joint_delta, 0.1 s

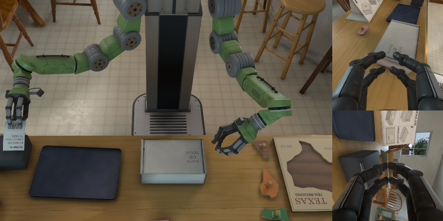R joints 64 7 46 58 93 -87 -37, 532 -621 139, 97 2 -24, 24 1 97, 0, tips 18 -5 146, 18 7 146, -18 8 146, -18 -4 146. L joints 15 19 64 28 98 -124 62, 652 136 146, 25 -77 -59, -95 -30 0, 14, tips 18 18 147, 18 -12 147, -18 -12 147, -18 12 147. Torso joints 576. Base. Camera 1335 -118 1216, -62 5 -78, 3 100 4

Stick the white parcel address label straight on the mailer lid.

R446431549564433519565500t500508497i500488495m500487494r500513494 L500499501500500500500491t500498499i500507498m500507498r500493498 B500500500
